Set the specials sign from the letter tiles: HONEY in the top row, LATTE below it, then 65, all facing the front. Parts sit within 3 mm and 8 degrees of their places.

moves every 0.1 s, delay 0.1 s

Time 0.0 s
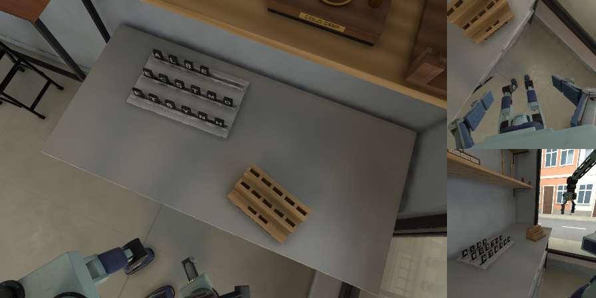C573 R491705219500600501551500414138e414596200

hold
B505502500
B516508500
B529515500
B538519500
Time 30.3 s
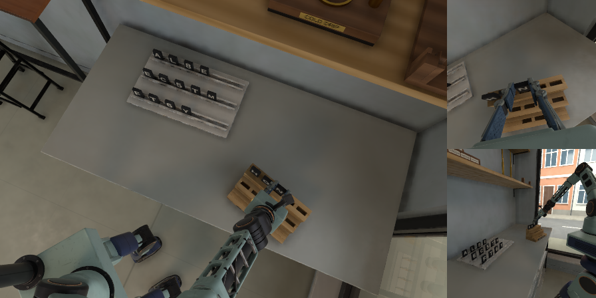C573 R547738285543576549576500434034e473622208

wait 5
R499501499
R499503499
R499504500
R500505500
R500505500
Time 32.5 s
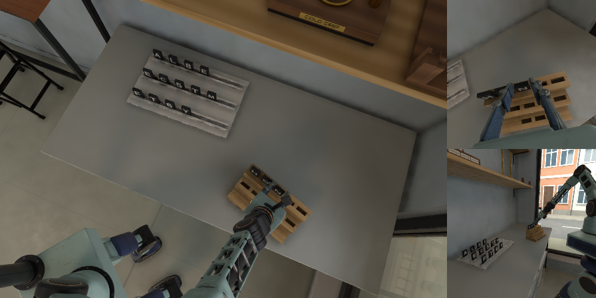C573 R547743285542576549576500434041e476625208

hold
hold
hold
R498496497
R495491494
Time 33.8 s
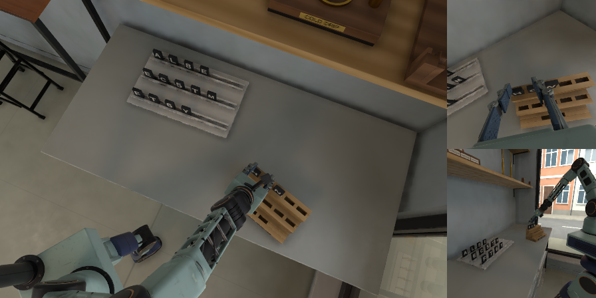C573 R532736301540576551578500438054e468616219

R476504548499496500500
R477505548499496500500
R477505548500496500500
R478505549500496500500
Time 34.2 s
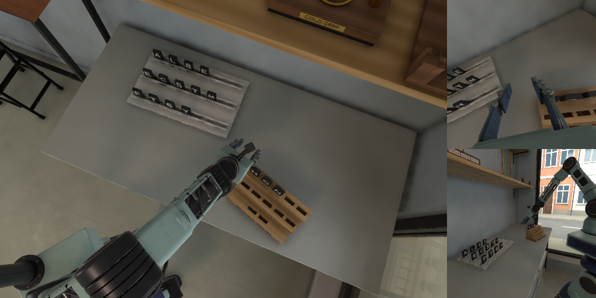C573 R521737323537576553582500442053e463617237

R478506549500496500500
R478507549500496500500
R478508549501496500500
R478508549501495500500
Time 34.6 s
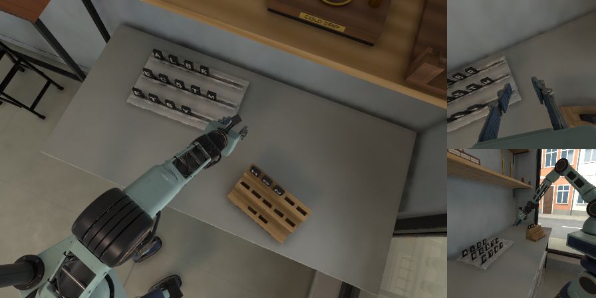C573 R512740344534576555585500448054e458621254

R479508549500495500500
R479508549500496499500
R479510549500496499500
R479510549500496500500
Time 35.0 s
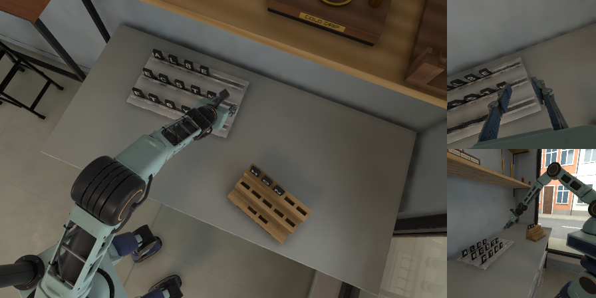C573 R503744366530576557589500454054e452628269

R480511549501496500500
R480511549501496500500
R480512548500497500500
R481513548500497499500e476536531
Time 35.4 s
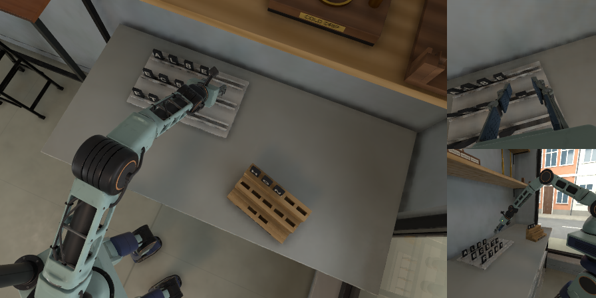C573 R494749387526577559591501459053e446639283

R481514547501497499500
R483515544
R487515536501499500500
R489514528
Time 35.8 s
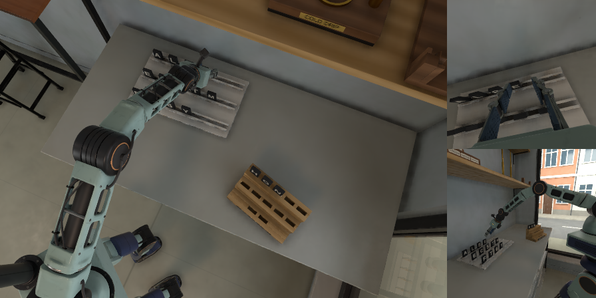C573 R486755407524577560593500462054e437656295

R495511516
R498509508
R500506503
hold
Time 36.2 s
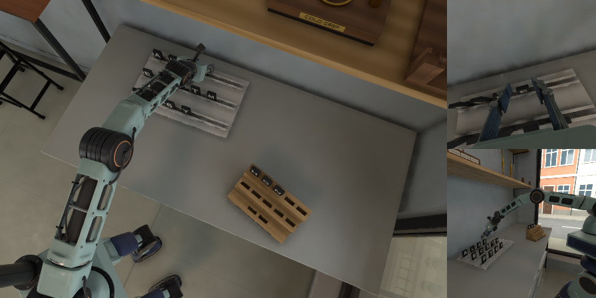C573 R484760414524577560593500463053e434668299

R501501500
hold
hold
hold
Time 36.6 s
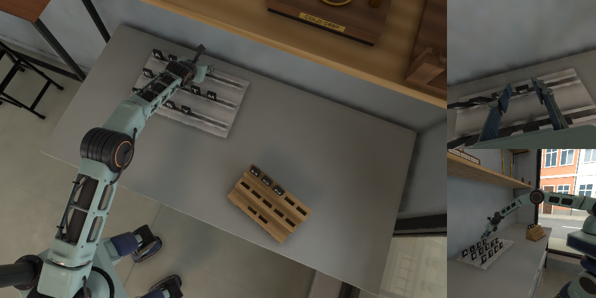C573 R484760414524576560593501463054e434669299

hold
R499503500
R498507500
R498511500
R498513500
R499511500
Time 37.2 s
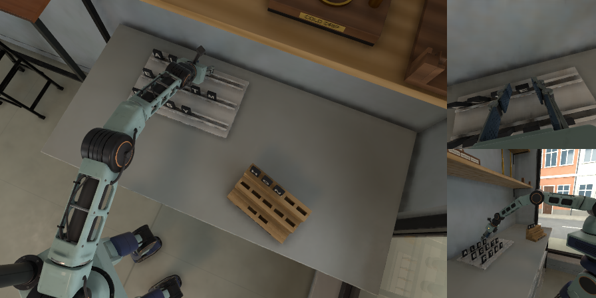C573 R483763414524576560593501463053e434671300

R500507501
hold
hold
hold
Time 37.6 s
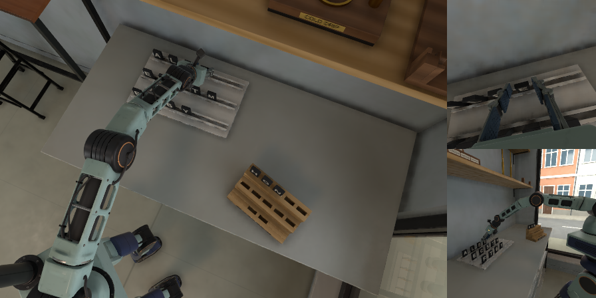C573 R483766414524576560593501463054e434673300

R500500500500500500472
hold
hold
hold
hold
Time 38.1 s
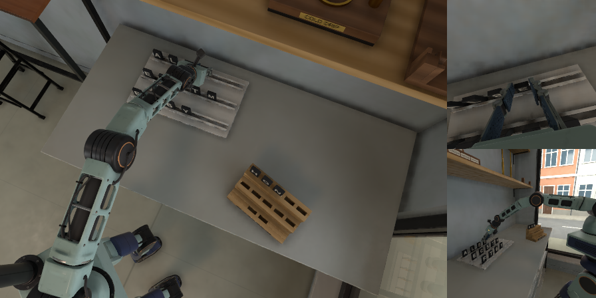C573 R483766414524576560593501463035e434673300

hold
hold
hold
R500494500
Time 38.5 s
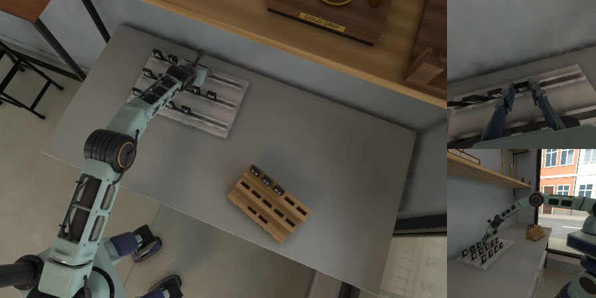C573 R483766414524576560593501463034e434673300

R500487499
R501476494
R504467488
R508462476500501500500
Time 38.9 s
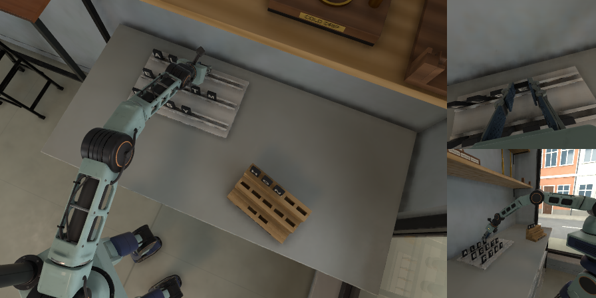C573 R483761413524576560593501463034e434668299

R512465465499502500500
R514470458499502500500
R516474456499502501500
R517478454499503501500
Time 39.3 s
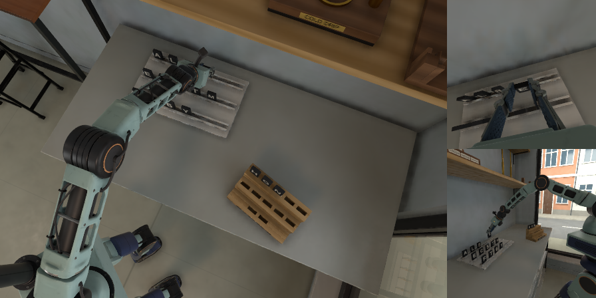C573 R488746400526576560592500461034e436646291

R518480452499503500500
R517483452499503500500
R518484452499503501500
R520486451499504501500
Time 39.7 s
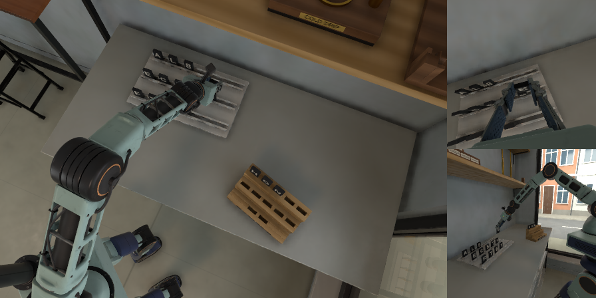C573 R495737379528576559590500457034e442630277

R520487451499504500500
R520489451500504500500
R520489450500504500500
R521490451499503501500
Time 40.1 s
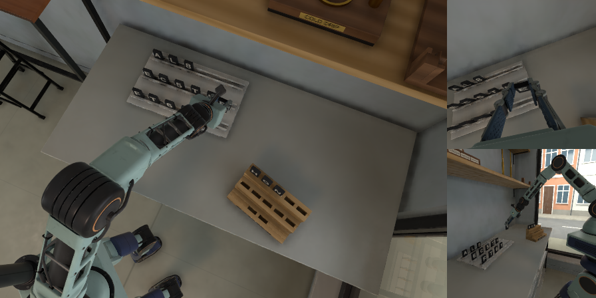C573 R503731358532576557587500451034e447619262

R520491452499503501500
R521492451500504500500
R522493451500504500500
R522494452500504501500
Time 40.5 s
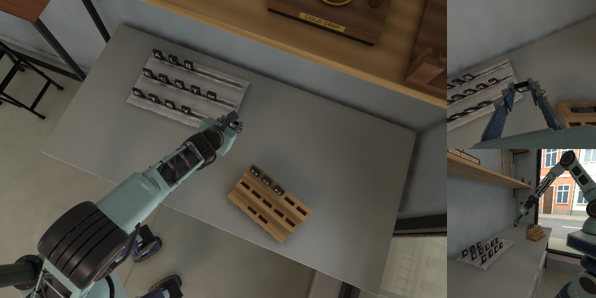C573 R511727336535576555585500447034e452612245

R523495452500504501500
R523496452500503500500
R523497452499503500500
R525498452499503500500
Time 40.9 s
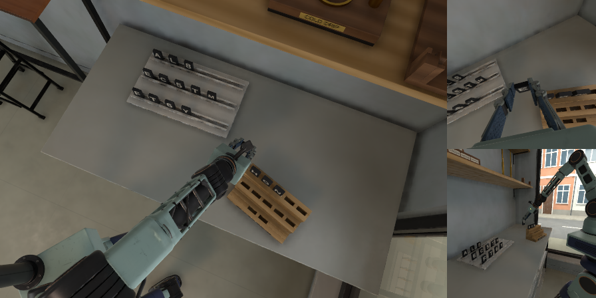C573 R521724315537576553582500442034e456610229

R526500453500503500500
R528502454500503500500
R529504455500503501500
R530507457500503501500
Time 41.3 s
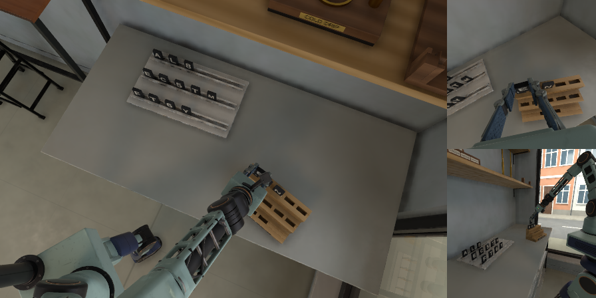C573 R532724294540576551579500438034e460611213

R533509460501503500500
R535515469500502499500
R535519480500502499500
R529521493
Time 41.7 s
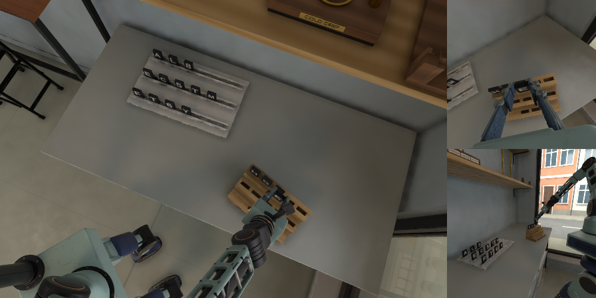C573 R546728277541576550577501436034e467617199

R522519502
R514514506
R507509506
R503504503
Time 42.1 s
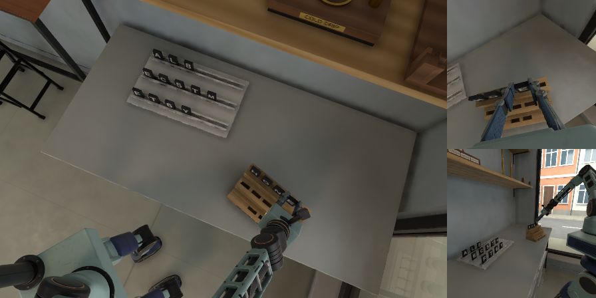C573 R556737276542576549576501435034e476626200

R501502501
hold
hold
hold
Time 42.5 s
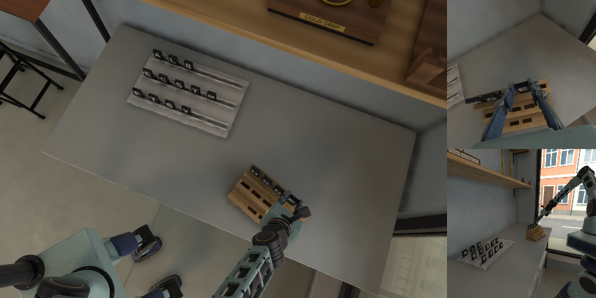C573 R557738277542576549576500435034e477626201

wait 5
R499501500
R499502499
R500504499
R500505500
R500506500
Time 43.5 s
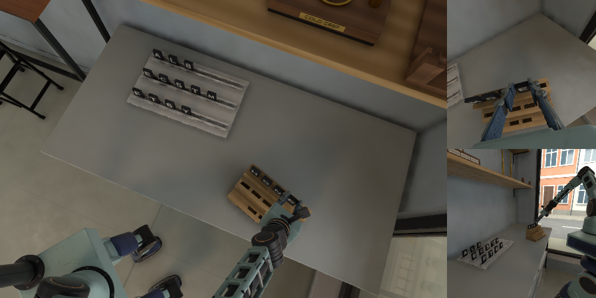C573 R557739277542576549576500435034e477627201

R500506500
R500506500
R500505500
R500505501
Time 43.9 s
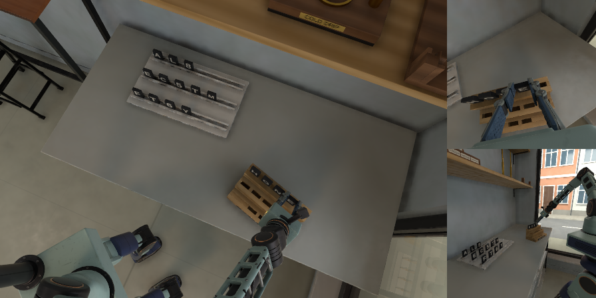C573 R557742277542576549576500435034e478628201

R500504500
R500503500
hold
hold
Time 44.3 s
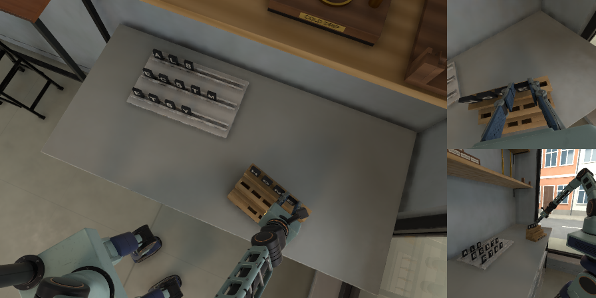C573 R557743277542576549576500435034e479629201

R500500500500500500510
R500500500500500500504
hold
hold
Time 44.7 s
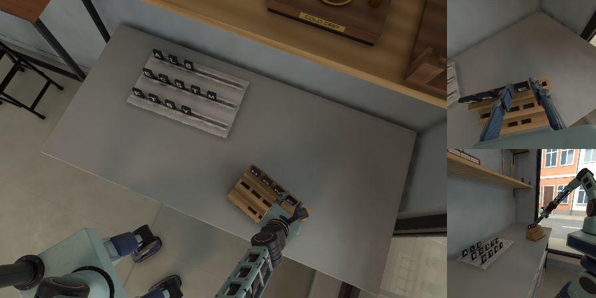C573 R557743277542576549576500435041e479629201

hold
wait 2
R498496498
R494491495
R489485492
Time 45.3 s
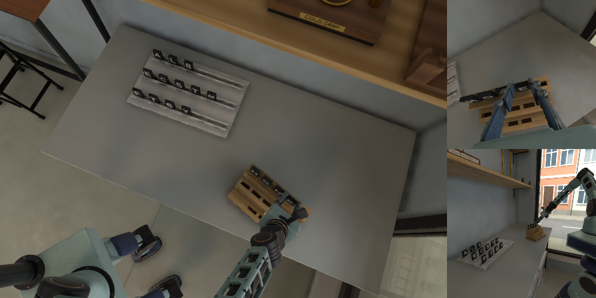C573 R556742276542576549576500435038e479629200

R483482494500499501515
R475484504500498501500
R467488516500498500500
R462494527500497500500
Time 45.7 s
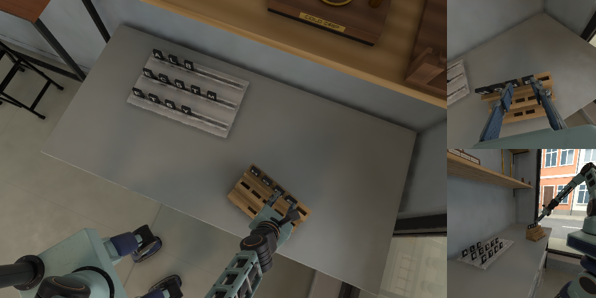C573 R547735276541576550577501436051e472622198

R460499534500497500500
R462503536500496500500
R463505537500496500500
R464506538500496500500e497497528
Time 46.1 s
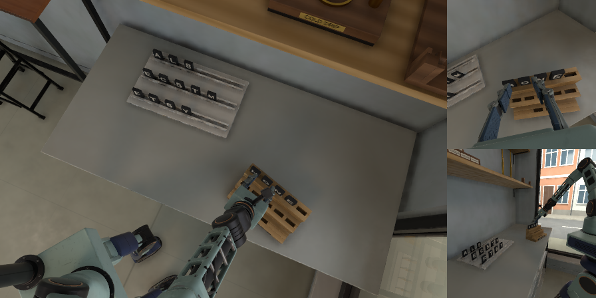C573 R531735291539576552580500440054e467616208

R465507539500496501500e498499528
R465509538500495501500e498500531
R465509539500495500500e498501533
R466510540500495500500
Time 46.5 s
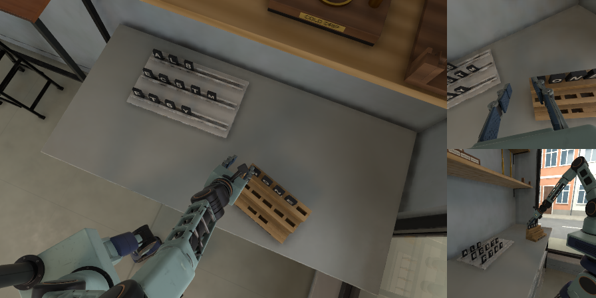C573 R515738308535576554584501445053e466615221

R466510540500495500500
R467511540500495500500
R466511540500495500500
R467511540500495500500
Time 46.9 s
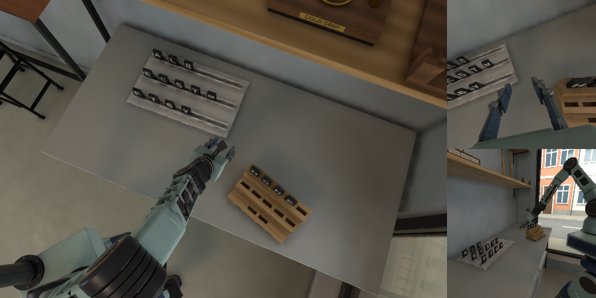C573 R501743326531576557587500451054e465617236

R468512539500496500500
R468512540500496500500
R467514540500496500500
R468514540500496500500e489515534
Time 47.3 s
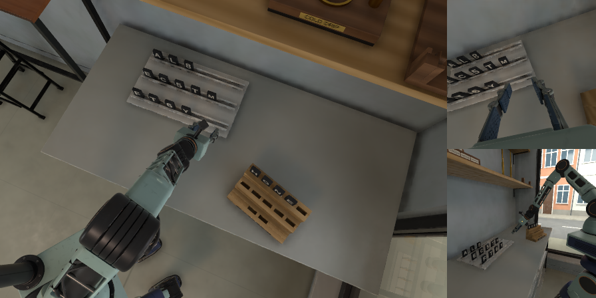C573 R487748344527576558590500457054e461622252

R468514540500496500500
R470514538500497500500
R471514535501497499500
R476513529
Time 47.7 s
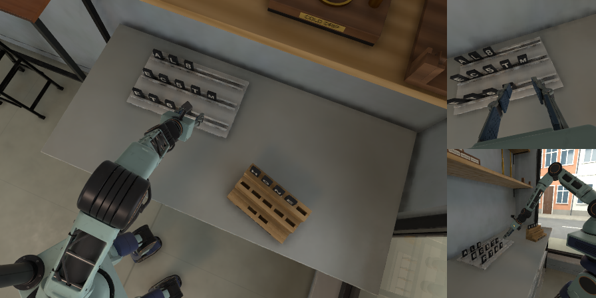C573 R473755361524577560592500462054e455628267

R481511522500499500500
R487508513
R492506507
hold
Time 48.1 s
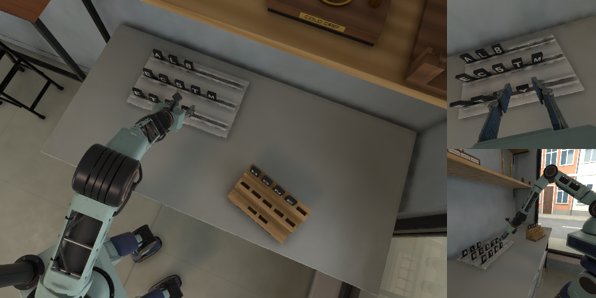C573 R466759369524576560593500463054e449633276

R499502501
hold
hold
hold
R501504500
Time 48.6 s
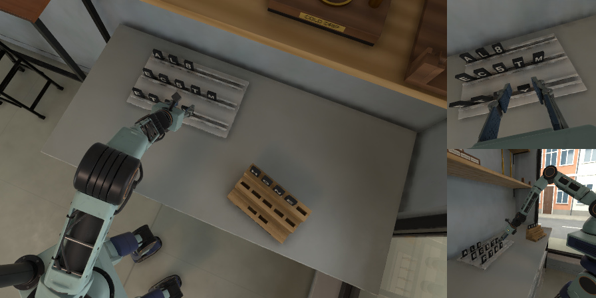C573 R465760370524576560593500463054e449635277

R501508500
R501512501
R500514500
R500511500
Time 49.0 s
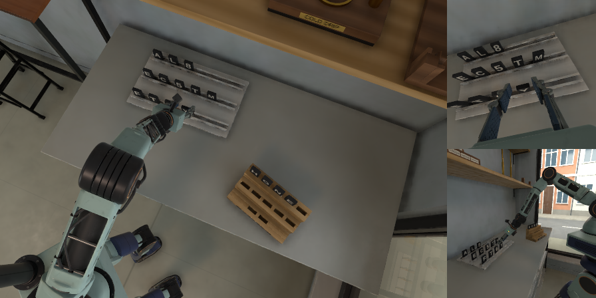C573 R466763370524576560593500463053e450637278

R500507500
hold
hold
R500500500500500500472
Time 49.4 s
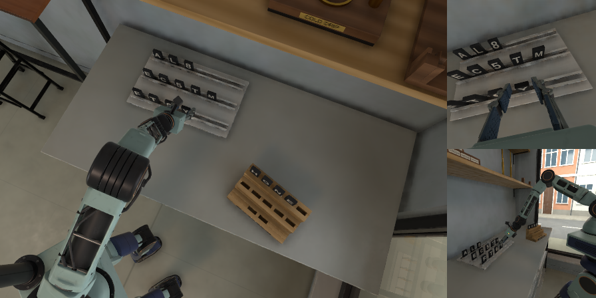C573 R466767370524576560593500463054e452640279

hold
hold
hold
hold
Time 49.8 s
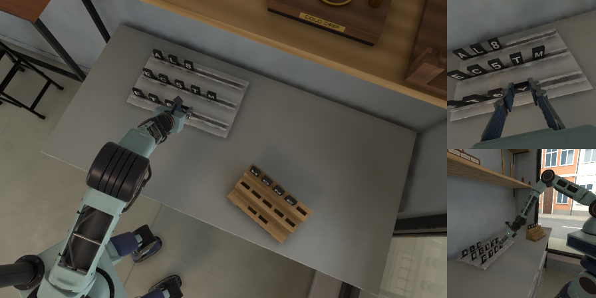C573 R466767370524576560593500463035e452640279

hold
hold
hold
R500495500
R500489499
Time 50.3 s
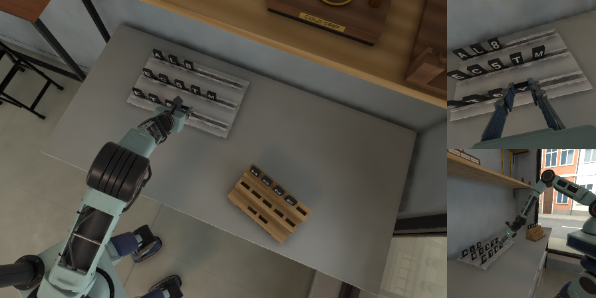C573 R466767370524576560593500463034e452640279

R503487495
R507488488
R514487477500501500500e515486478
R521484466500502500500
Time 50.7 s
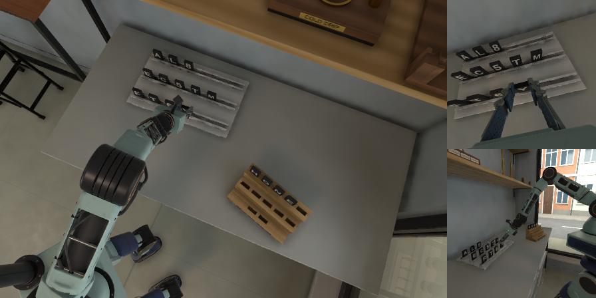C573 R467762367524576560593500463034e451635276

R525483459500502500500
R528484455500503501500
R529485455500503501500
R529486455500503500500
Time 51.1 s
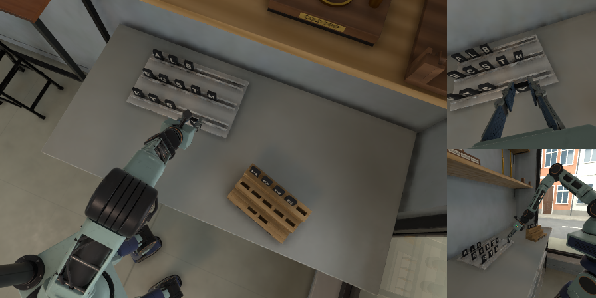C573 R477755350526576559592500460034e459627262

R530487455500504500500
R531487455500505500500
R531487456500504500500
R531487455499504500500
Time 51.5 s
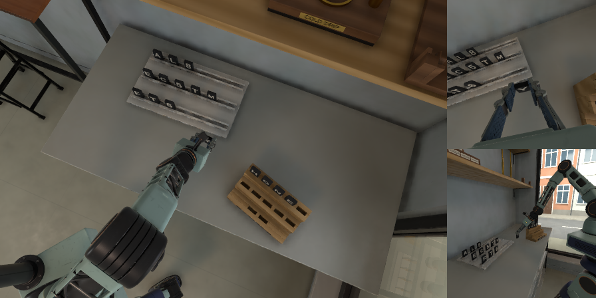C573 R490749331529576558589500454034e464620244

R531487455499505501500
R532488457500505500500
R534489457500505500500e504496457
R534489458500504500500e503497457
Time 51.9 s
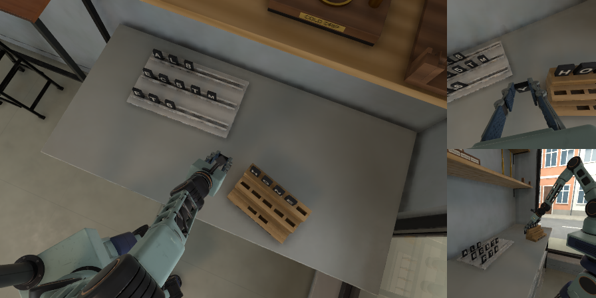C573 R504743311533576555586500449034e465616227

R535489458500504500500
R536489458500505500500
R537490459500505500500
R538490460500504500500
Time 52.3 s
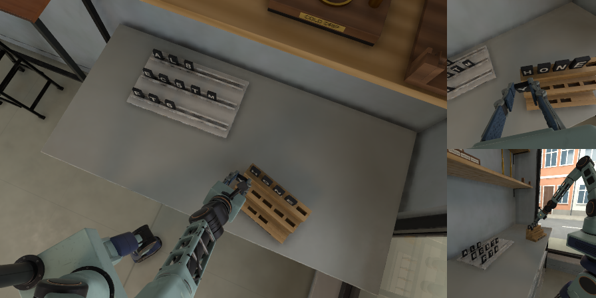C573 R519738292536577553582500443034e465615210

R540492462500504500500
R542493463500504500500
R545495466500504499500
R547497470500504499500
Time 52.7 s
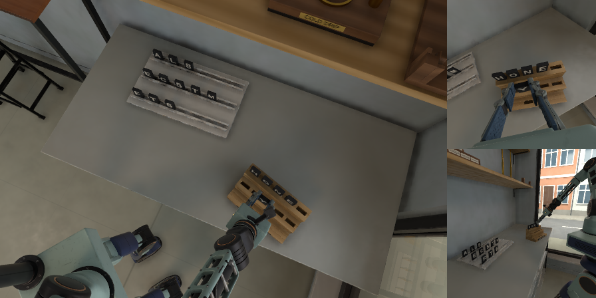C573 R536734275539577551579501438034e466617195

R548500480500503500500
R548503489500503500500
R541507500
R531509509
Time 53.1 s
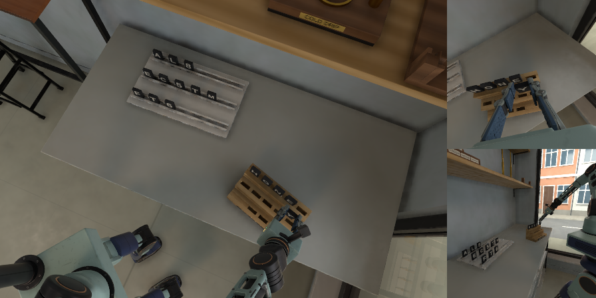C573 R556734265541577549576501435034e472625190

R519507511
R510505509
R504502505
R501501502
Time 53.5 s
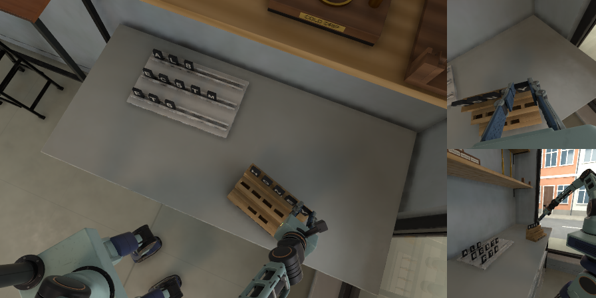C573 R566737268542577549575501434034e479631194

hold
hold
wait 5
R500501500
R500501499
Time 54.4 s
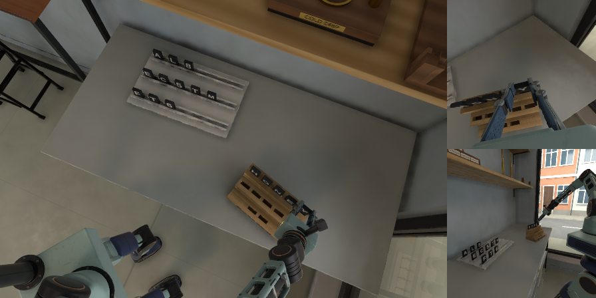C573 R566737269542577549575500434034e479631195

R500503499
R500504500
R500506500
R500506500
